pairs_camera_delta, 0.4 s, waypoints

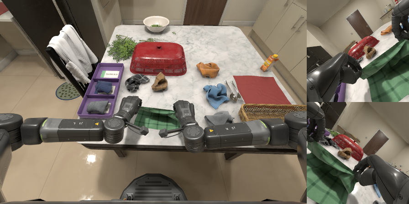R 115 41 655, -2 11 99, -3 -99 11, 0, tips 15 47 121, 25 54 125, 5 56 124, -13 51 122, -28 53 109. L -75 24 669, 13 12 98, -21 97 -9, 0, tips 17 -45 122, 22 -58 125, 5 -57 124, -13 -53 121, -28 -55 109. Base. Head 0 52. Camera 640, 0 -60 -80

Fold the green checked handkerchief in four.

R: position x=+2 y=-31 z=-12 rotation rx=-4.4 ry=+0.3 rz=-0.3 thumb thumb_x=+3 thumb_y=+21 thumb_z=-11 index index_x=-5 index_y=-15 index_z=-7 middle middle_x=+0 middle_y=-6 middle_z=-3 ring ring_x=+0 ring_y=+1 ring_z=+0 little little_x=+0 little_y=+1 little_z=+0 | L: position x=+1 y=-32 z=-12 rotation rx=-4.0 ry=-1.2 rz=+0.8 thumb thumb_x=+2 thumb_y=-22 thumb_z=-12 index index_x=-2 index_y=+17 index_z=-7 middle middle_x=-1 middle_y=+5 middle_z=-2 ring ring_x=+0 ring_y=-1 ring_z=+0 little little_x=+0 little_y=-1 little_z=+0 | base forward=+1 left=+0 turn_left=+0.0 | head pan=-0.1 tilt=-0.1
